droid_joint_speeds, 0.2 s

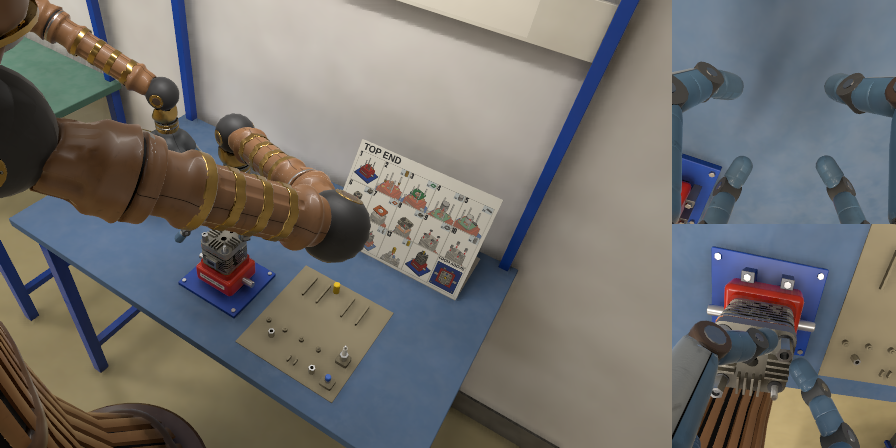R joints 21 59 -107 99 56 -80 -169, 516 64 189, 0 0 -100, -26 -97 0, 22, tips 0 -21 179, 146 0 158, 0 20 178, -145 0 158. L joints 73 70 -129 103 57 -60 -43, 499 396 115, 0 0 -100, -1 100 0, 101, tips 0 60 179, 61 0 179, 0 -60 179, -60 0 179. Torso joints 691. Base. Camera 73 -745 1108, 49 52 -69, 78 -62 9

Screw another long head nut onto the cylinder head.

[0.00, -0.01, -0.01, -0.03, -0.01, 0.02, -0.01, 0.89, 0.000, 0.007, 0.000, 0.000, 0.000, 0.000, 0.000, -0.006, 0.002, 0.000, 0.000, 0.000, 0.00, 0.00, 0.00, 0.00, 0.00, 0.00, 0.00, 0.48, 0.000, 0.000, 0.000, 0.000, 0.000, 0.000, 0.000, 0.000, 0.000, 0.000, 0.000, 0.000, 0.000, 0.000, 0.000, 0.00]
